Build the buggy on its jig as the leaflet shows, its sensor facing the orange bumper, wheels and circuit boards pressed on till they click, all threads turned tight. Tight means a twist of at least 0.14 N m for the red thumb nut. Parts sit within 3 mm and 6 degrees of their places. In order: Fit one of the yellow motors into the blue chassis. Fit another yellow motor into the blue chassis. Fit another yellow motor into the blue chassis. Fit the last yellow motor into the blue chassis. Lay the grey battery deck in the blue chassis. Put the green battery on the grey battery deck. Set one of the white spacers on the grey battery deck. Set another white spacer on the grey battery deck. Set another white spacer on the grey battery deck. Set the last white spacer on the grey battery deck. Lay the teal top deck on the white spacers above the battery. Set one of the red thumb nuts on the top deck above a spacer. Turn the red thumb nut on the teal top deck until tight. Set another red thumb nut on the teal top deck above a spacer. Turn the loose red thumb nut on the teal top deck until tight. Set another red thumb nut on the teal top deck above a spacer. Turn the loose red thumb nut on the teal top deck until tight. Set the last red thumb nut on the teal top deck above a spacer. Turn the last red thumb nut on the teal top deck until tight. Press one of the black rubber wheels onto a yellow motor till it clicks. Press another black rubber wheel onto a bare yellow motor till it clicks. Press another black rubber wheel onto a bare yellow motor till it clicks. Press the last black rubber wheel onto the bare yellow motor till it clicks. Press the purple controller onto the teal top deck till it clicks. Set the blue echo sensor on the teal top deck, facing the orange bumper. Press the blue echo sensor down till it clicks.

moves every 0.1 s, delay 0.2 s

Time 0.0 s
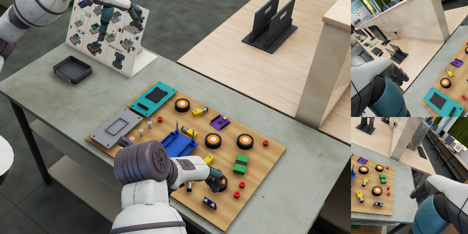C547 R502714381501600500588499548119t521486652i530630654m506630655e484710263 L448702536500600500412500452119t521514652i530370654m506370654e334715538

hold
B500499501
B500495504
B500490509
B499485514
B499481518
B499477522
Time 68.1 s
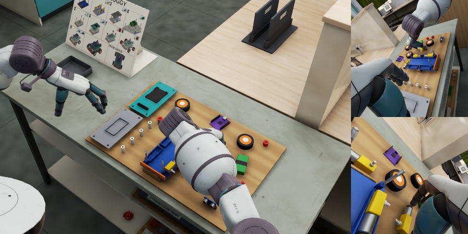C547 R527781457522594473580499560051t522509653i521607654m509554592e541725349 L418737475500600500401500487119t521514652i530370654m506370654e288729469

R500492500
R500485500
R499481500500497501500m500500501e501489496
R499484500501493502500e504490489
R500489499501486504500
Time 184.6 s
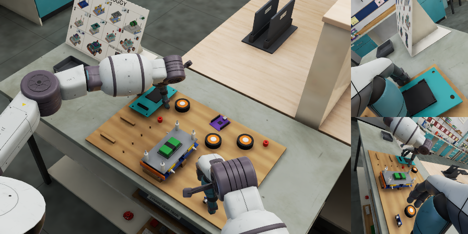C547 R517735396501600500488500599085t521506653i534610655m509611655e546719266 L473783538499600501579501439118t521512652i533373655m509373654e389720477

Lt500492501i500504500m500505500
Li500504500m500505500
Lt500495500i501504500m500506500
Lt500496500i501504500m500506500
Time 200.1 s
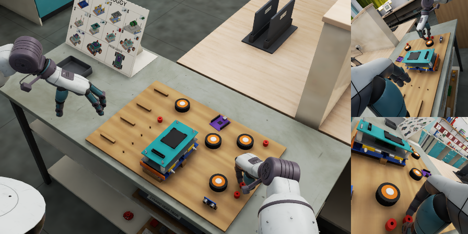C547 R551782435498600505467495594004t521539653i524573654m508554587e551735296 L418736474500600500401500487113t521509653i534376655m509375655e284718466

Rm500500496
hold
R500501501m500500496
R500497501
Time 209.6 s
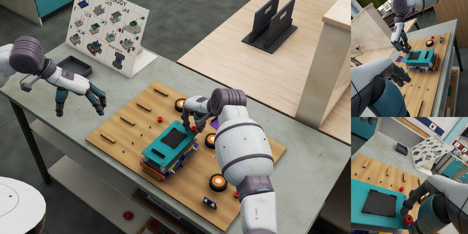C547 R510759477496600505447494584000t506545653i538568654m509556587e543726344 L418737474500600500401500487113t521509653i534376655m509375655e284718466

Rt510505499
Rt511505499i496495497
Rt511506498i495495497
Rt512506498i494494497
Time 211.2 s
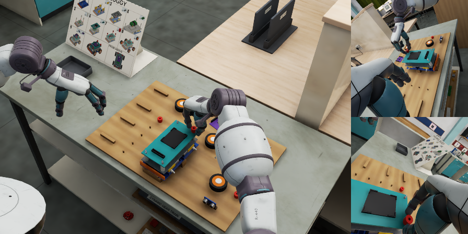C547 R510759477496600505447494584010t515536653i530577655m509556587e543726344 L418737474500600500401500487113t521509653i534376655m509375655e284718466

Rt506510499i496490498
Rt509510499i494489497
Rt509506499i495494498
Rt509505500
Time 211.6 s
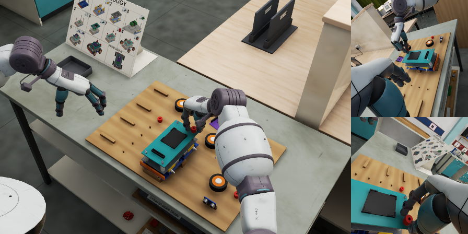C547 R510759477496600505447494584000t508546653i537567655m509556587e543726344 L418737474500600500401500487113t521509653i534376655m509375655e284718466

Rt510505499i496495497
Rt511505498i496495497
Rt512506498i495494497
Rt512506498i494493497
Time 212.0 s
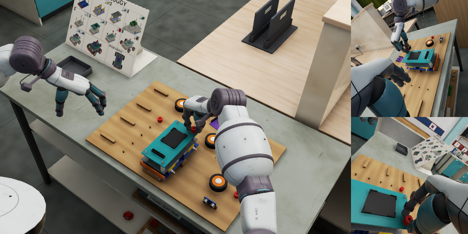C547 R510759477496600505447494584000t510545653i534568655m509556587e543726344 L418737474500600500401500487113t521509653i534376655m509375655e284718466

Rt512508498i494492497
Rt511509497
R500500500t510511497i498491497
Rt505499500i498502500
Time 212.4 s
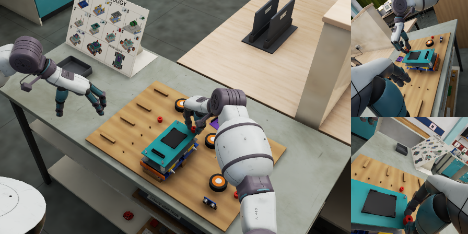C547 R510759477496600505446494584004t516540653i526573655m509556587e543726344 L418737474500600500401500487113t521509653i534376655m509375655e284718466

Rt504497500i499504500
Rt502496499i499504499
Rt497498499i504502499
Rt490501500i510499500
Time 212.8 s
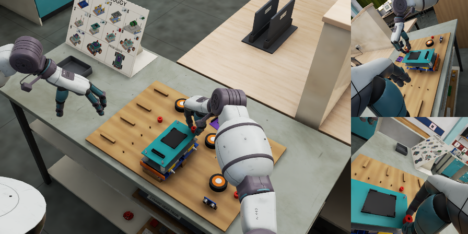C547 R510759477496600505447494584008t521538654i524576655m509556587e543726344 L418737474500600500401500487113t521509653i534376655m509375655e284718466

Rt485506500i513495500
Rt487509500i512492500
Rt494509500i505492500
Rt503510500i498491499
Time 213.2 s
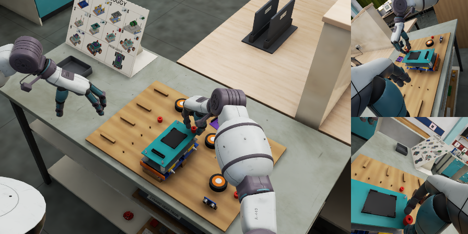C547 R510760477496600505447494584008t512537653i533576655m509556587e543726344 L418737474500600500401500487113t521509653i534376655m509375655e284718466

Rt509511499i494489497
Rt511507500i495492498
Rt510506499i496494498
Rt510505499i496494497
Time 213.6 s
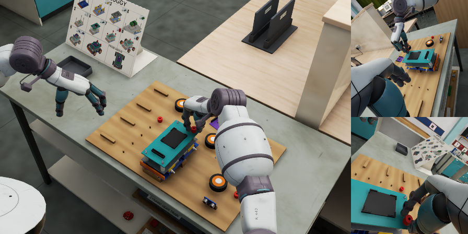C547 R510759477496600505447494584000t508546653i537567655m509556587e543726344 L418737474500600500401500487113t521509653i534376655m509375655e284718466

Rt510506498i495494497
Rt511507498i495494497
Rt511507497i494493496
Rt511508497i494492496
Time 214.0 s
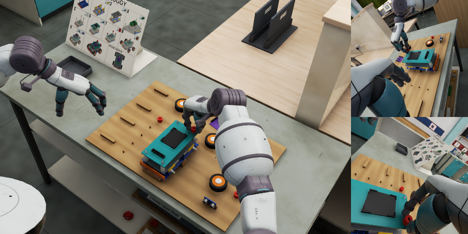C547 R510760477496600505447494584000t511544654i534569655m509556587e543726344 L418737474500600500401500487113t521509653i534376655m509375655e284718466

Rt511509497
Rt510510497i498491497
Rt505500499i498501500
Rt503497499i499503500
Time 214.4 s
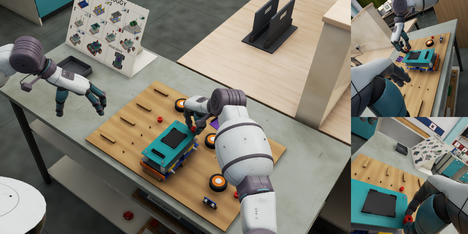C547 R510760477496600505446494584004t518540653i526573655m509556587e543726344 L418737474500600500401500487113t521509653i534376655m509375655e284718466

Rt502496500i499505500
Rt498497500i501504500
Rt492500500i507501500
Rt486504500i512496500
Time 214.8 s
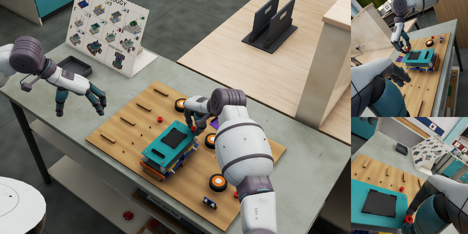C547 R510759477496600505446494584009t522537653i524576655m509556587e543726344 L418737474500600500401500487113t521509653i534376655m509375655e284718466

Rt486508500i514492500
Rt491509500i508492500
Rt500509500i501491499
Rt507510499i495490497
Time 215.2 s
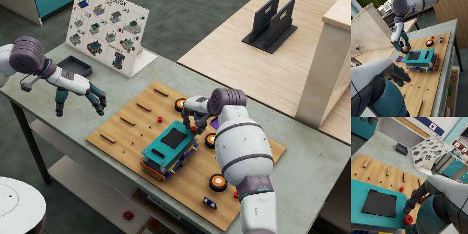C547 R510759477496600505447494584006t509539653i536574655m509556587e543726344 L418737474500600500401500487113t521509653i534376655m509375655e284718466

Rt509510499i494489497
Rt509506499i496494498
Rt509505499i496494498
Rt510505499i496495497
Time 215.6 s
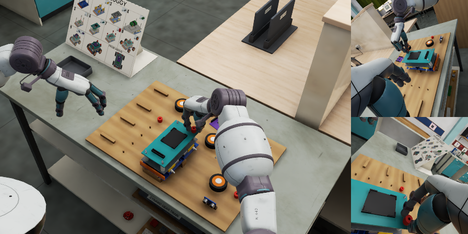C547 R510759477496600505447494584000t508546653i536567655m509556587e543726344 L418737474500600500401500487113t521509653i534376655m509375655e284718466

Rt511505499i495495497
Rt512506498i494494497
Rt512507497i494494497
Rt513508497i495492497
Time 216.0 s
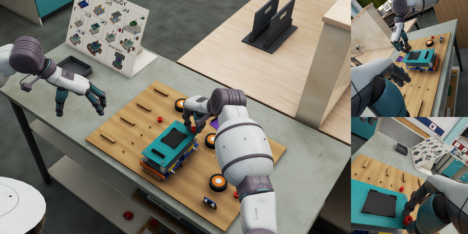C547 R510760477496600505447494584000t510544653i533569655m509556587e543726344 L418737474500600500401500487113t521509653i534376655m509375655e284718466

Rt512510497
hold
Rt504499500i499502500
Rt502496500i499505500
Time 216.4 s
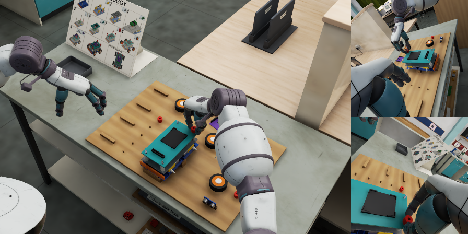C547 R510760477496600505447494584005t520539653i525573655m509556587e543726344 L418737474500600500401500487113t521509653i534376655m509375655e284718466

Rt500496500
Rt495498500i505502500
Rt488502500i511498500
Rt485507500i514493500
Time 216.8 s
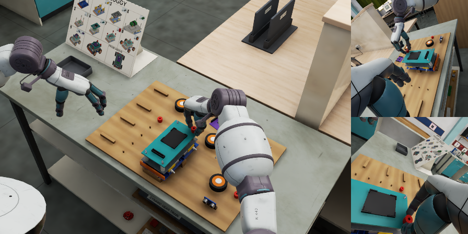C547 R510759477496600505447494584011t522536653i524578655m509556587e543726344 L418737474500600500401500487113t521509653i534376655m509375655e284718466

Rt488509499i510491499
Rt496509500i503491499
Rt505510499i497491498
Rt509510499i494490497
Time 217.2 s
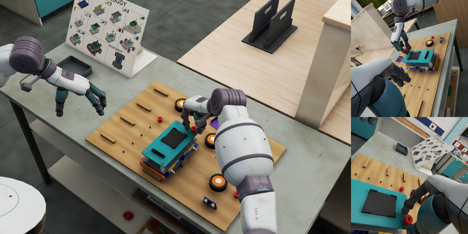C547 R510760477496600505447494584003t507541653i538572655m509556587e543726344 L418737474500600500401500487113t521509653i534376655m509375655e284718466

Rt510506499i496494498
Ri496494498
Rt510505499i496495498
Ri495494497
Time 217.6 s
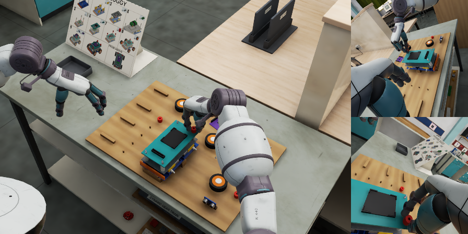C547 R510760477496600505447494584000t509546653i536567655m509556587e543726344 L418737474500600500401500487113t521509653i534376655m509375655e284718466

Rt511506498i495494497
Rt512507498i495494497
Rt512508497i494493497
Rt512509497
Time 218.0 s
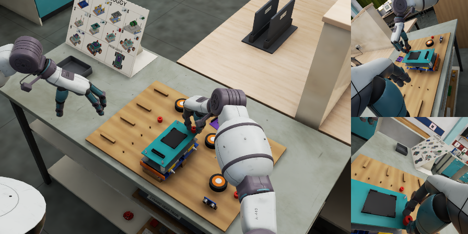C547 R510759477496600505446494584000t512543653i532570655m509556587e543726344 L418737474500600500401500487113t521509653i534376655m509375655e284718466

hold
Rt505500500i498501500
Rt504497500i499504500
Rt503496500i499505500
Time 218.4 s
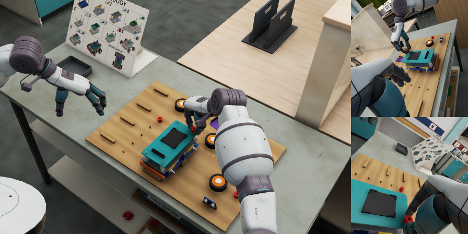C547 R510760477496600505447494584005t519539653i525573655m509556587e543726344 L418737474500600500401500487113t521509653i534376655m509375655e284718466

Rt498497499i502503499
Rt490501500i508500500
Rt485506500i513495500
Rt486509500i513492500
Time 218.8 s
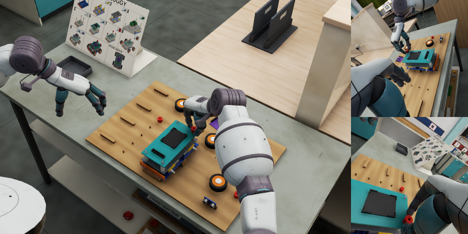C547 R510759477496600505447494584011t521535653i525578655m509556587e543726344 L418737474500600500401500487113t521509653i534376655m509375655e284718466

Rt493509499i507492499
Rt502509499i500491498
Rt508510499i495490498
Rt509510499i494490498
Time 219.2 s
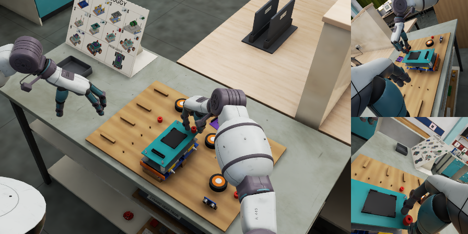C547 R510759477496600505447494584000t506544653i539570655m509556587e543726344 L418737474500600500401500487113t521509653i534376655m509375655e284718466

Rt509506500i495494498
Rt510505499
Rt511505499i496494497
Rt511506498i495494497
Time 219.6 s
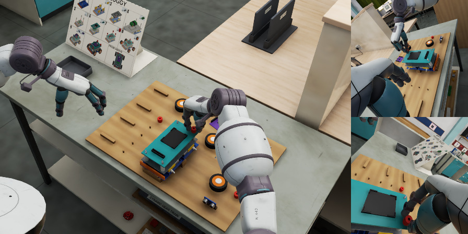C547 R510759477496600505447494584000t508545653i535568655m509556587e543726344 L418737474500600500401500487113t521509653i534376655m509375655e284718466

Rt512506498i494494497
Rt513508498i494493497
Rt513509497i495492496
Rt510510497i497491497
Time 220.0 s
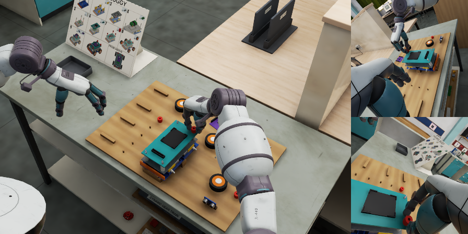C547 R510759477496600505446494584001t512542653i530571655m509556587e543726344 L418737474500600500401500487113t521509653i534376655m509375655e284718466

Rt508511497
Rt503498500i500502500
Rt502495500i500505500
Rt500495500
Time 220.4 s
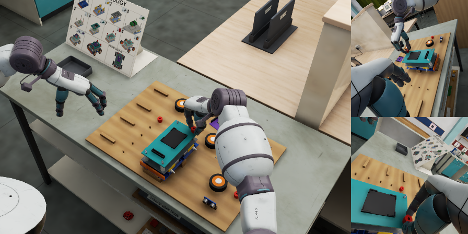C547 R511760477496600505447494584005t521540653i524574655m509556587e543726344 L418737474500600500401500487113t521509653i534376655m509375655e284718466

Rt493498500i505502500
Rt487503500i512497500
Rt484508500i514493500
Rt490509499i510491499
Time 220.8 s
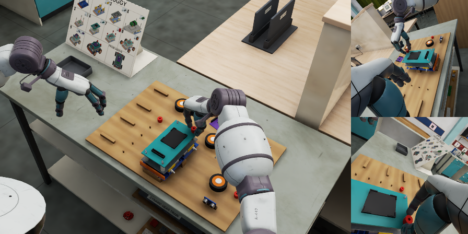C547 R510759477496600505446494584011t521535653i525578655m509556587e543726344 L418737474500600500401500487113t521509653i534376655m509375655e284718466

Rt498510499i502491499
Rt506510499i496490498
Rt509510499i494490497
Rt509506500i495494498
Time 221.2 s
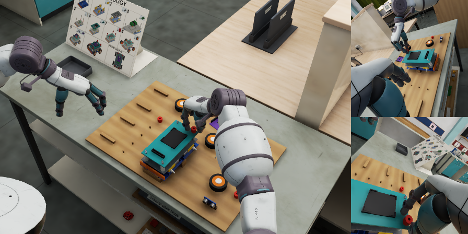C547 R510759477496600505447494584000t506544653i539569655m509556587e543726344 L418737474500600500401500487113t521509653i534376655m509375655e284718466

Rt509505500
Rt510505499i496495498
Rt511505498i496495497
R500501500t512506498i495494497
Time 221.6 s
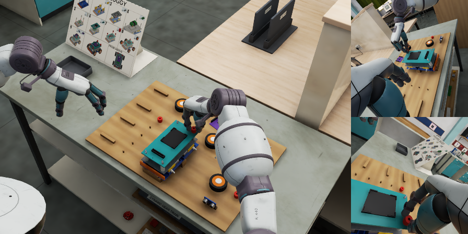C547 R510759477496600505447494584000t509546653i534568655m509556587e543726344 L418737474500600500401500487113t521509653i534376655m509375655e284718466

Rt512507498i494493497
Rt512508498i494493497
Rt512509497
Rt511511497
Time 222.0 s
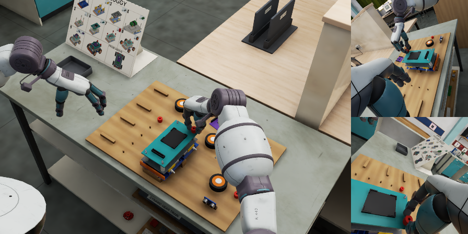C547 R510760477496600505446494584002t513542653i530571655m509556587e543726344 L418737474500600500401500487113t521509653i534376655m509375655e284718466

Rt506499500i499501500
Rt504496500i499504500
Rt501495499
Rt496498499i503502499
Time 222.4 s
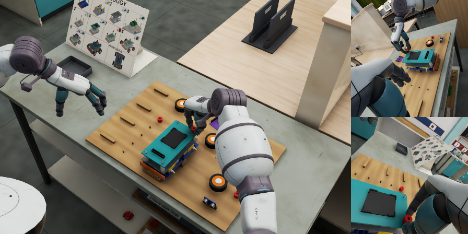C547 R511760477496600505447494584006t521539653i524575655m509556587e543726344 L418737474500600500401500487113t521509653i534376655m509375655e284718466

Rt489502500i509499500
Rt485506500i514494500
Rt487508500i512492500
Rt495509500i506492499
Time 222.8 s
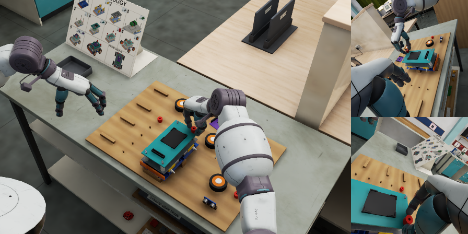C547 R510760477496600505447494584010t515537653i530577655m509556587e543726344 L418737474500600500401500487113t521509653i534376655m509375655e284718466

Rt503510499i498491498
Rt509511499i494489497
Rt510506500i495492498
Ri496494498
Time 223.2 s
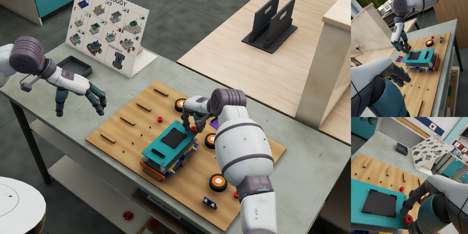C547 R510760477496600505447494584000t507545653i538568654m509556587e543726344 L418737474500600500401500487113t521509653i534376655m509375655e284718466

Rt510505499i496494497
Rt510506498i495494497
Rt511506498i495494497
Rt511507498i494494497
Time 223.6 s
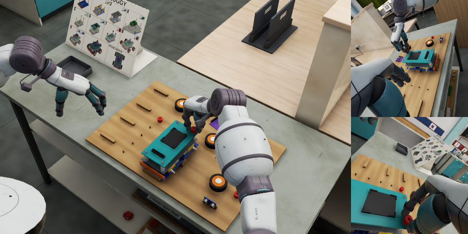C547 R510760477496600505447494584000t511544653i534568655m509556587e543726344 L418737474500600500401500487113t521509653i534376655m509375655e284718466

Rt511508497i494493496
Rt511509497i495492497
Rt510510497
Rt505499500i498501500
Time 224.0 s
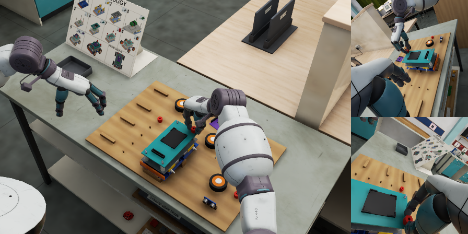C547 R510760477496600505446494584003t516541653i527573655m509556587e543726344 L418737474500600500401500487113t521509653i534376655m509375655e284718466

Rt503497500i499503500
Rt502495500i499504500
Rt499497500i502503500
Rt492500500i507501500
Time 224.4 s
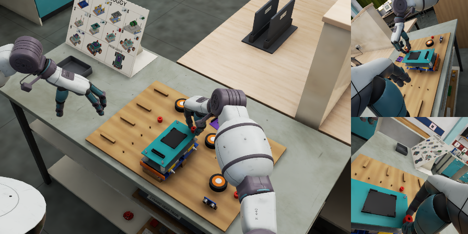C547 R510760477496600505446494584007t521538653i524575655m509556587e543726344 L418737474500600500401500487113t521509653i534376655m509375655e284718466

Rt486505500i512496500
Rt485508500i513492500
Rt491509499i508492499
Rt500509499i501491498
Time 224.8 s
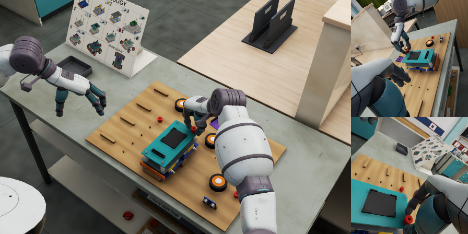C547 R510760477496600505447494584009t514537654i531577655m509556587e543726344 L418737474500600500401500487113t521509653i534376655m509375655e284718466

Rt507510499i495490498
Rt509510499i494490498
Rt510506500i496493498
Rt510505499i497494497
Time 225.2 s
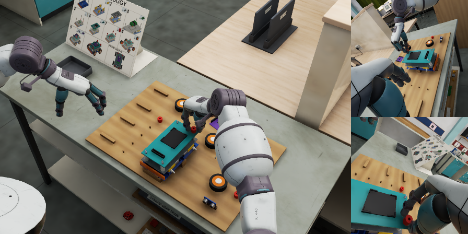C547 R510760477496600505447494584000t508546653i537567654m509556587e543726344 L418737474500600500401500487113t521509653i534376655m509375655e284718466

Rt510505499i496494497
Rt511505498i495494497
Rt512506498i494494497
Rt513507498i494493497
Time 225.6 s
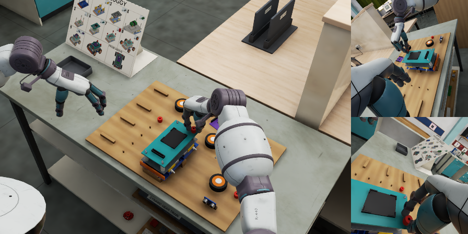C547 R510760477496600505447494584000t510545653i534568655m509556587e543726344 L418737474500600500401500487113t521509653i534376655m509375655e284718466

Rt513508497i494492496
Rt512510497i496491497
Rt510511497
Rt503499500i500502500
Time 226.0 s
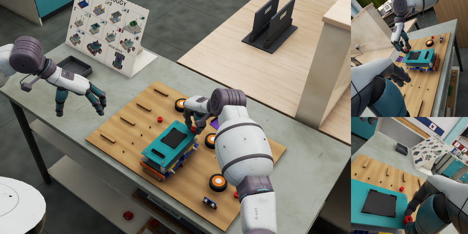C547 R510760477496600505447494584004t516540653i526573655m509556587e543726344 L418737474500600500401500487113t521509653i534376655m509375655e284718466

Rt502495500i500504500
Rt500495499
Rt495498500i505502500
Rt488502500i511498500
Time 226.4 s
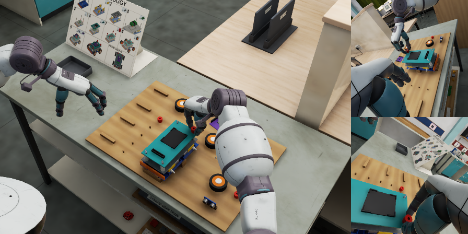C547 R510760477496600505446494584009t523537653i524576655m509556587e543726344 L418737474500600500401500487113t521509653i534376655m509375655e284718466

Rt485507500i514494499
Rt488509500i510492500
Rt496509500i503492499
Rt504510499i497490498
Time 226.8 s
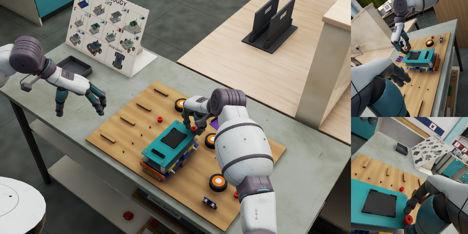C547 R510760477496600505447494584005t509539653i537574655m509556587e543726344 L418737474500600500401500487113t521509653i534376655m509375655e284718466

Rt509511499i494489497
Rt509506499i495493498
Rt509505499i496494498
Rt509505499i496495497
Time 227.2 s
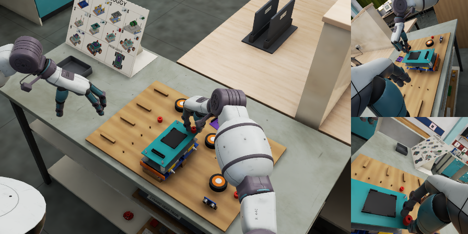C547 R510760477496600505447494584000t508547653i536566655m509556587e543726344 L418737474500600500401500487113t521509653i534376655m509375655e284718466

Rt511505499i496495497
Rt512506498i495495497
Rt512507498i494494497
Rt512508497i494492497
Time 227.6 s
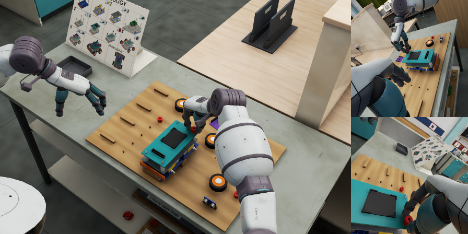C547 R510760477496600505446494584000t511544653i533569655m509556587e543726344 L418737474500600500401500487113t521509653i534376655m509375655e284718466

Rt511509497
Rt510510497i498491497
Rt505500500i498501500
Rt504497500i499504500
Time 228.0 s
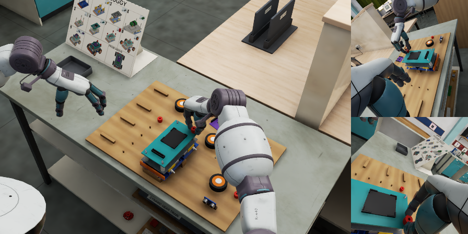C547 R510760477496600505447494584005t517540653i525573655m509556587e543726344 L418737474500600500401500487113t521509653i534376655m509375655e284718466

Rt503496500i500504500
Rt498497499i502503499
Rt490501500i508499500
Rt485506500i513495500
